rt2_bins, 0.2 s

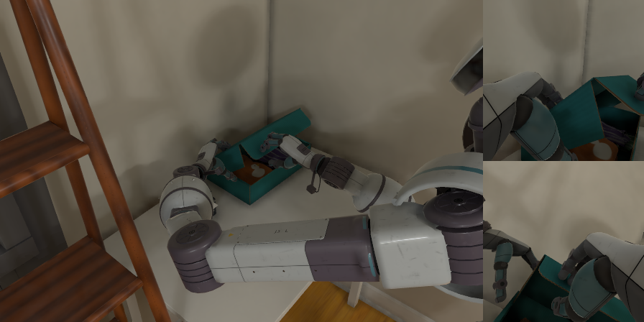R 710 -135 197, 82 2 -57, 57 1 82, 34, tips 22 31 153, 30 85 154, 6 84 154. L 841 -68 143, -10 -76 -64, -73 49 -47, 109, tips 21 6 153, 30 -123 155, 6 -123 155. Base. Camera 7 776 999, 55 -60 -58, -74 -67 -1

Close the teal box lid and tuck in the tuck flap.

0 128 128 121 128 129 128 182 128 128 128 128 128 128 128 128 128 127 128 126 128 127 128 22 128 128 128 128 129 128 128 128 128 128 128 128
